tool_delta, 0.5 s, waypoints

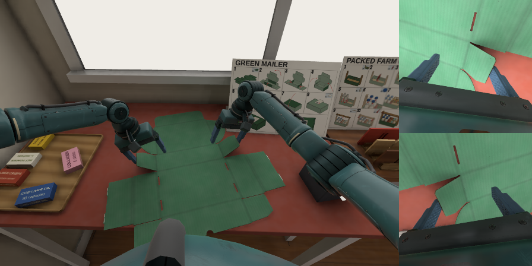R 99 505 481, -27 96 -7, -93 -28 -23, 98. L -175 507 412, 26 96 6, -93 27 -23, 98. Base. Head -8 44. Camera 572, 0 70 72, 100 0 0

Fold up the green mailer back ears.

R501539499486500500472 L500461499514500500472
